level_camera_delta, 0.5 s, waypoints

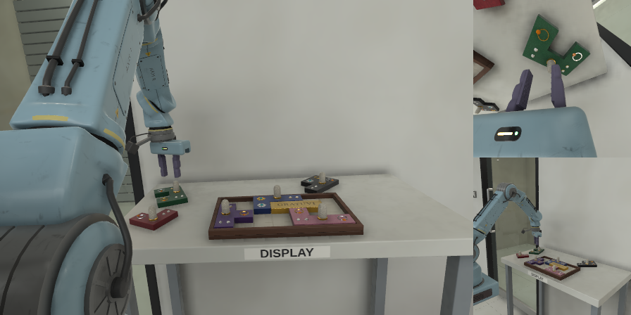R -206 201 736, 0 100 0, -91 0 42, 33. Camera 284, -1 23 97, 100 6 0

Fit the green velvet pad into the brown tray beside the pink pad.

R509531525500500500500
